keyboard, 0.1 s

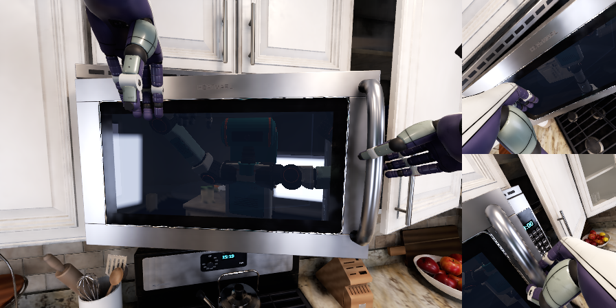R 255 30 338, -57 41 71, 78 0 63, 19, tips 16 29 121, 20 63 123, 4 64 122, -12 65 119, -27 62 108. L -117 -42 261, 0 100 0, 18 0 -98, 93, tips 15 10 122, 21 -103 119, 4 -105 123, -13 -106 119, -28 -101 98. Camera 1665, 0 9 100, 100 0 0

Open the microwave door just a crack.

R> d1 r1 s1 z12 thumb 0 -4 1 index 1 8 1 middle 0 4 1 ring 0 4 0 little 0 5 0
